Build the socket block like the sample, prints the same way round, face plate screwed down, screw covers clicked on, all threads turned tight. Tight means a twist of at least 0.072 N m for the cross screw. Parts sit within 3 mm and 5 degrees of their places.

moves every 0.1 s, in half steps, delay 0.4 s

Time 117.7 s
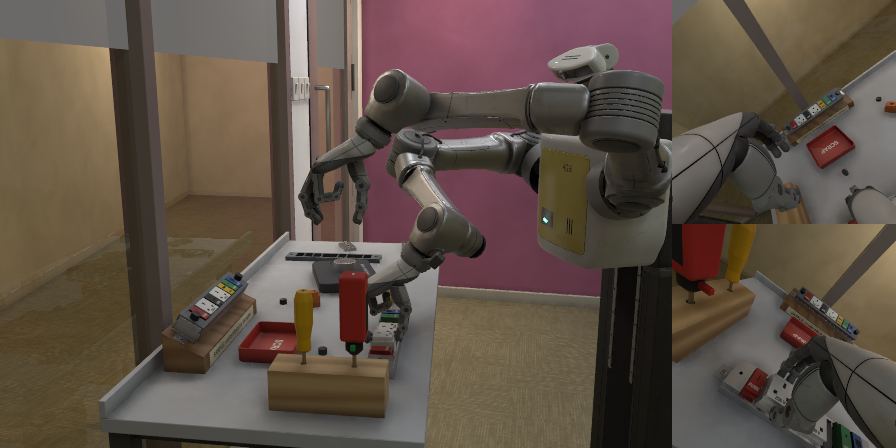C512 R521619549502600498401502517040t514523634i526578635m507579636r489547560e545543633 L500559540500600500599500483054t513484634i525414635m507414636r489457571e602513491

R502504502t499517496m500492497
Rt499517496
Rt499517496
Rt499518496
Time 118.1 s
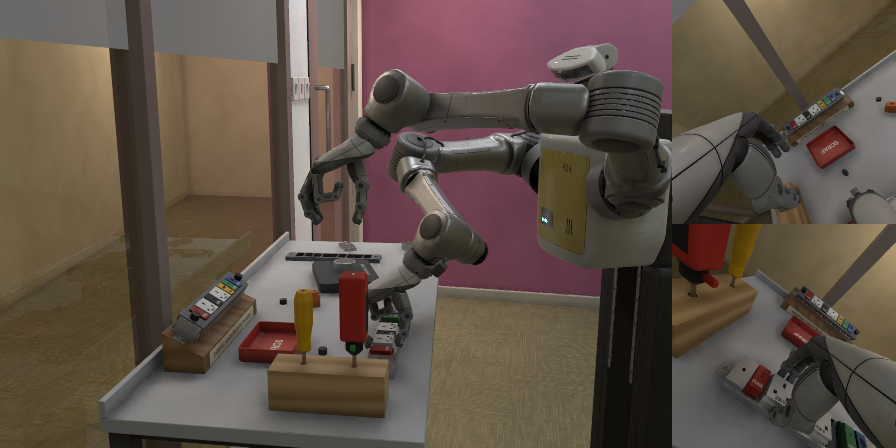C512 R521622549500600499401500517040t514523634i526579635m507579636r489547560e545545632 L500559540500600500599500483054t513484634i525414635m507414636r489457571e602513491

Rt500519496m499491498
Rt500510498i499495499m500495499
Rt500501500i500499500m500499500
Rt500499500i500501500m500501500
hold
Rt500499500i500501500m500501500
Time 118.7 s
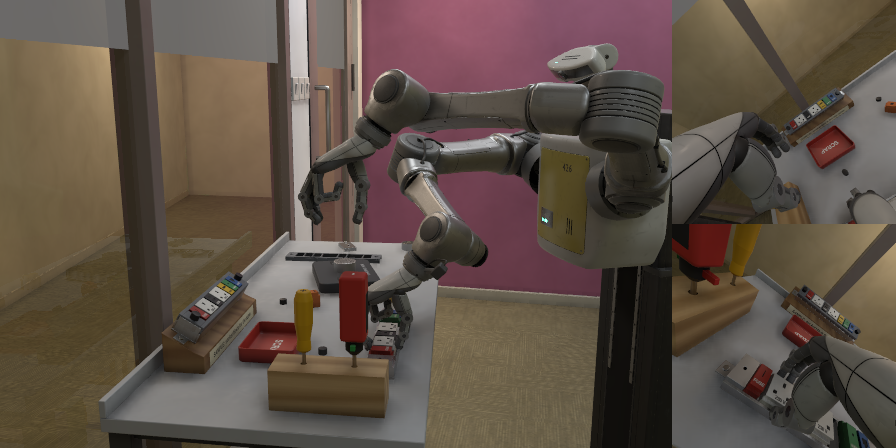C512 R521623549500600499401500517040t514523634i526579635m507579635r489547560e545546632 L500559540500600500599500483054t513484634i525414635m507414636r489457571e602513491

Ri500501500m500501500
Rt499496500i500504500m500504500
Rt499496500i500505500m500505500r500498505
Rr500497507
Rr500497507
R500488502r500499506e504490496
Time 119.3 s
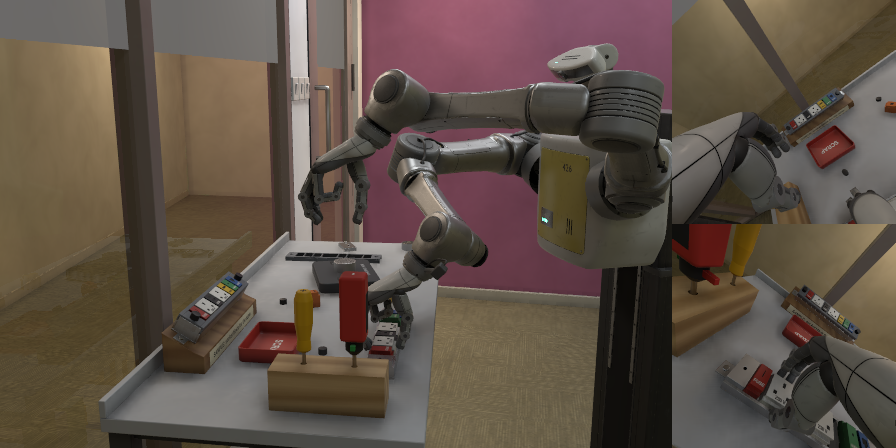C512 R521623549500600499401500517045t514520634i526581636m507581635r489547560e545546632 L500559540500600500599500483054t513484634i525414635m507414636r489457571e602513491

R502468502502500500500
R502452502
R502452504r500500501
R502462504500500502500
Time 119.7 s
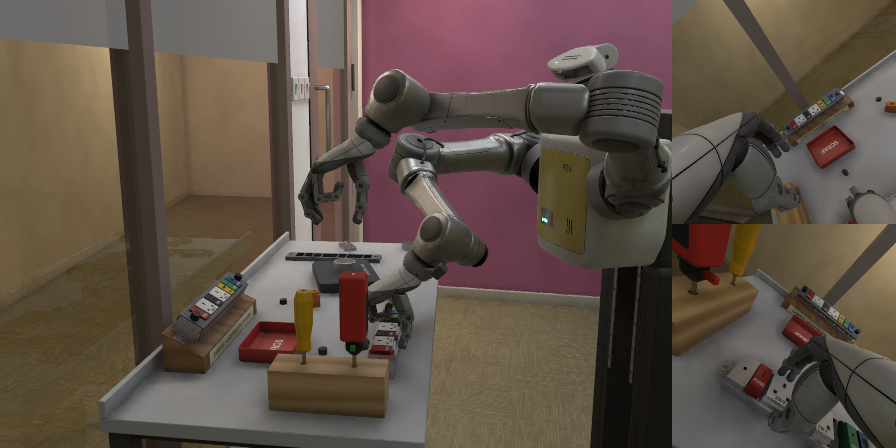C512 R521623549500600499401500517053t513516634i526585635m507586636r489543568e545546632 L500559540500600500599500483054t513484634i525414635m507414636r489457571e602513491

R502482502
hold
hold
hold
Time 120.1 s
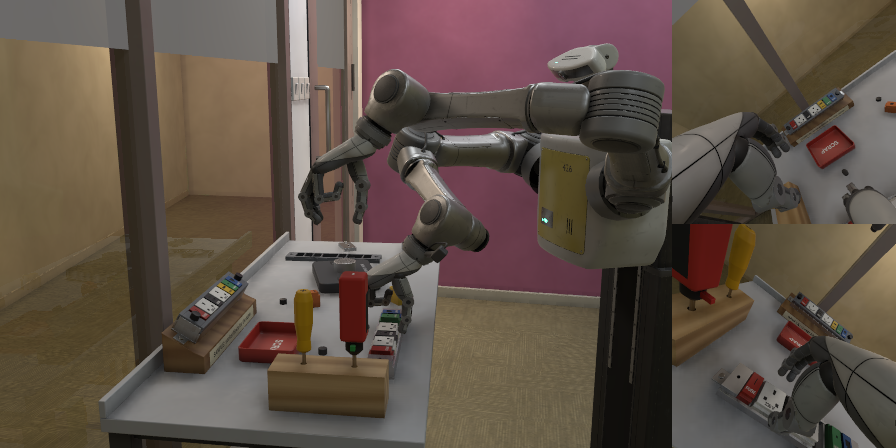C512 R521614549500600500401500517053t513516634i526586635m507586636r489544571e546540632 L500559540500600500599500483054t513484634i525414635m507414636r489457571e602513491

R502494504 L502494504
R502486504e502488496 L502486504e496492500
R502472502e504474496 L502472502e496476500
R502458502e502464496 L502458502e496462500
R502448502e502458498 L502448504e496456502
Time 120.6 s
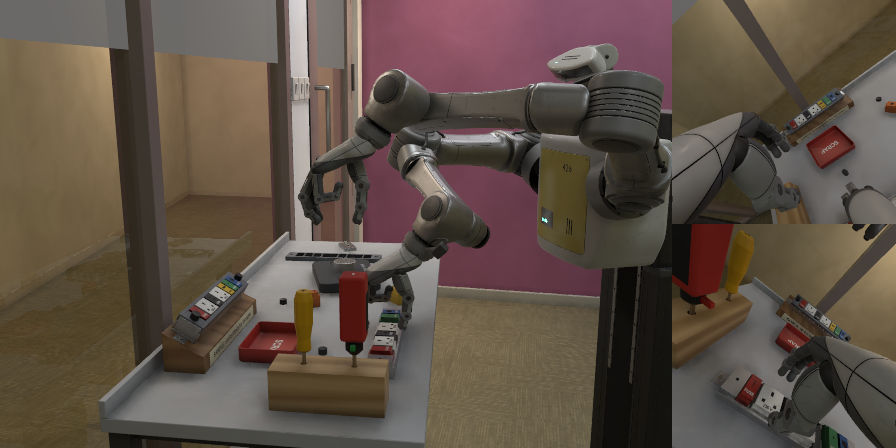C512 R521613549499600500401499517053t513516634i526586635m507586636r489544571e546539632 L500559540500600500599500483054t513484634i525414635m507414636r489457571e602513491

R502442504e502454498 L502442504e496456502
R500448504e502458498 L502448504e496458502
R500454502e502462498 L502454502e496460500
R502456502e502462496 L502456502e496460500
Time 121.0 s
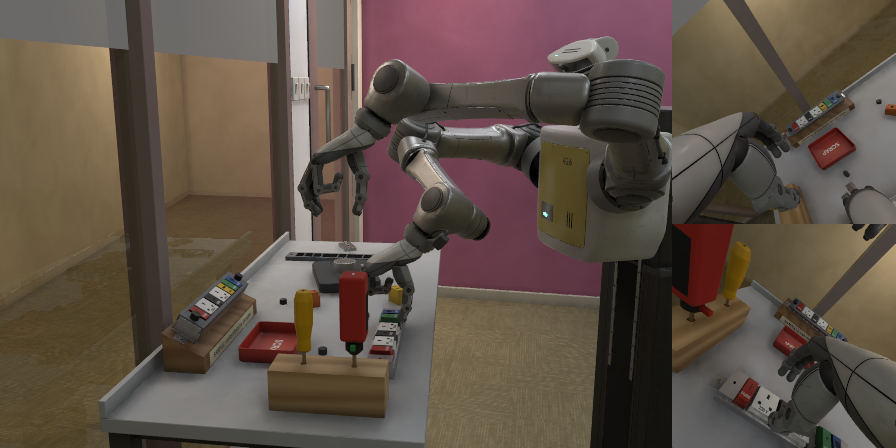C512 R521608549499600500401499517053t513516634i526586635m507586636r489544571e546533632 L500554540500600500599500483054t513484634i525414635m507414636r489457571e602508491

R502456502e502462496 L502456502e496460500
R502458502e502462498 L502456504e496460500
R502454504e502462498 L502454504e496460500
R502454504e502462498 L502454504e496460502
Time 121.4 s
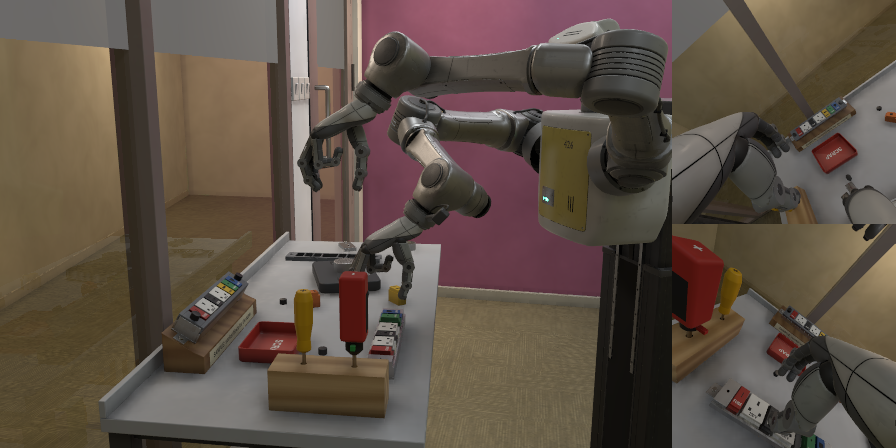C512 R521597549499600500401499517053t513516634i526586635m507586636r489544571e546523632 L500543540500600500599500483054t513484634i525414635m507414636r489457571e602499491

R500460504e502466498 L502460504e496464500
R502464502e502468496 L502464502e496464500
R502470502e501470494 L502470502e496466498
R502482502 Le496478500
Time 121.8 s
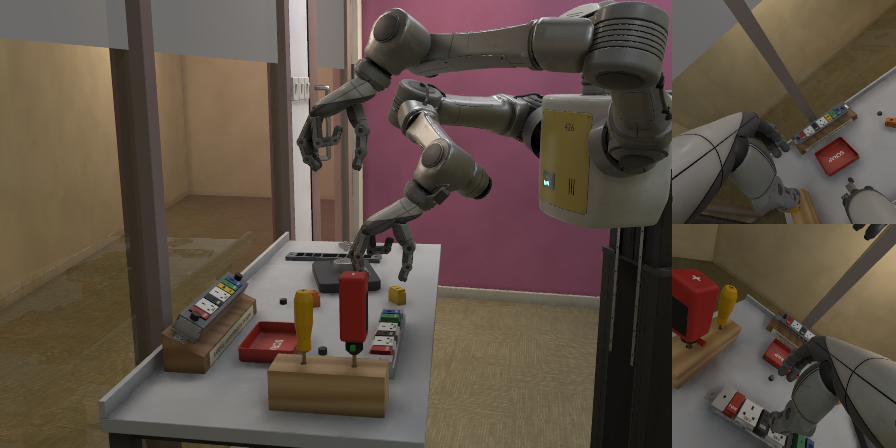C512 R521588549499600500401499517053t513516634i526586635m507586636r489544571e546514632 L500534540500600500599500483054t513484634i525414635m507414636r489457571e602489491

L502494504
hold
hold
hold
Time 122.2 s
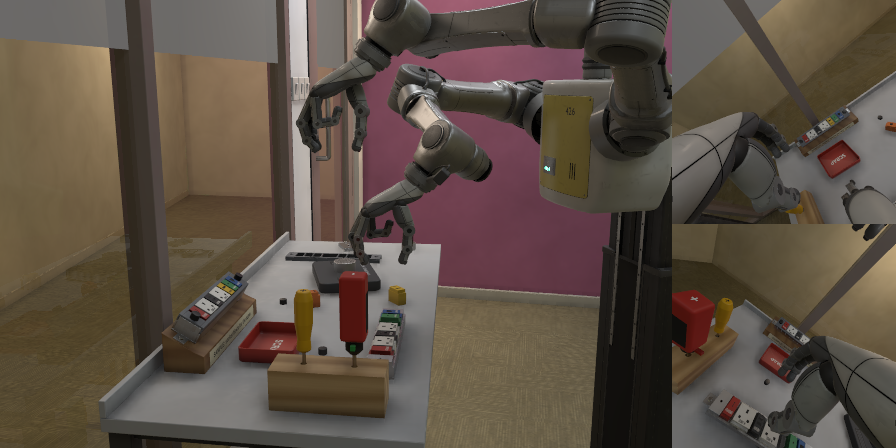C512 R521580549499600500401500517053t513516634i526586635m507586636r489544571e546506632 L500527540500600500599500483054t513484634i525414635m507414636r489457571e603481491

R499498532500494500500
R494498563500488500500
R487500590500484500500
R485500604500480498500e457482605 L501498506
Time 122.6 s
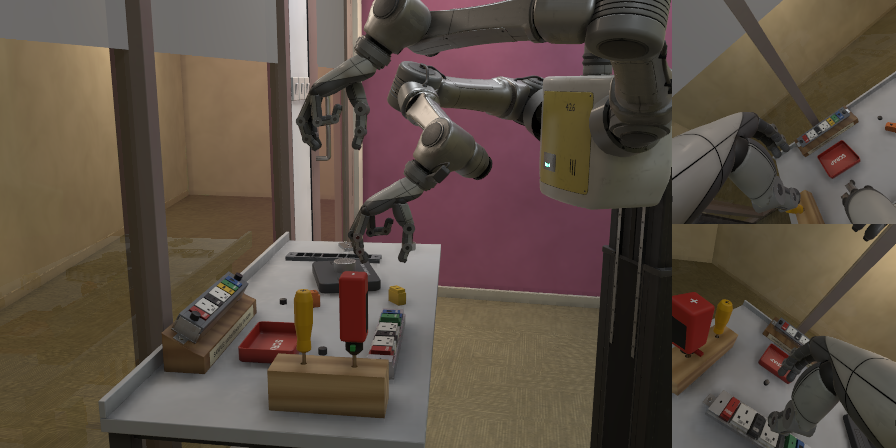C512 R521580549500600500401500517053t513516634i526586635m507586636r489544571e546505632 L500526540500600500599500483054t513484634i525414635m507414636r489457571e603480491

R484500612500480498500e461482613
R486498614502480498500e468486618 L504500504
R486500612502478498500e476490619 L512516521500506500500
R486502612502478498500e485490622 L519536544500512500500
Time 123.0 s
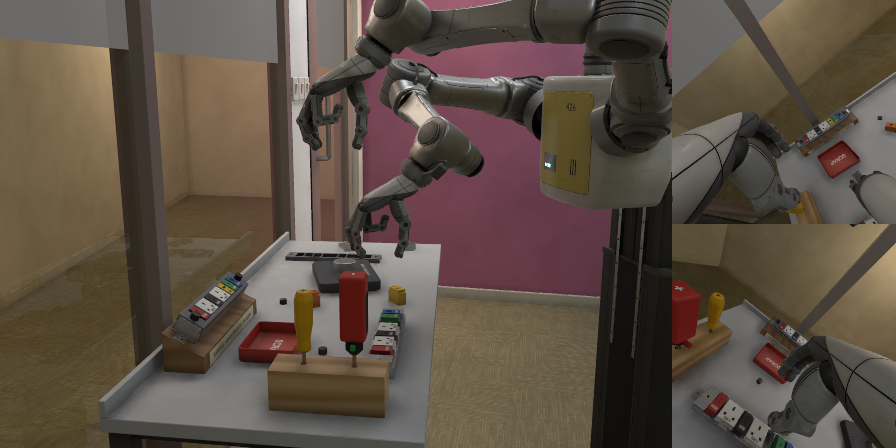C512 R520580559499600500400499509053t513516634i526586635m507586636r489544571e540504644 L500526540500600500599500483054t513484634i525414635m507414636r489457571e602480491

R484500612500480500500e493492623 L525554566500518500500
R484500612500480500500e501496625 L528566577500520500500
R486500612502480498500e509496624 L533570581500522500500
R486500612502482498500e517496625 L533572583500522500500
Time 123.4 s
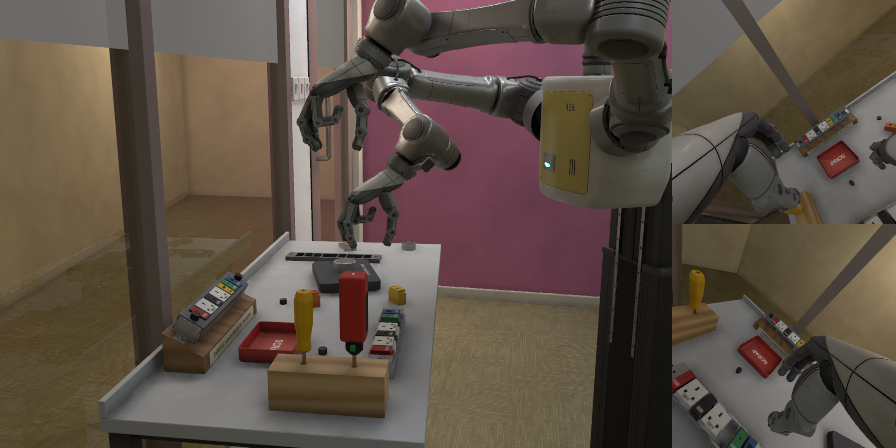C512 R516580583500600500400500494053t513516634i526586635m507586636r489544571e533500669 L501528542500600500598500482054t513484634i525414635m507414636r489457571e603480491

R486500612500486500500e526496618 L533572583500522500500
R484500612500488500500 L533574583502522500500
R484502612500492498500 L533572583502524500500
R485500610500494498500e547496606 L533572583500524500500
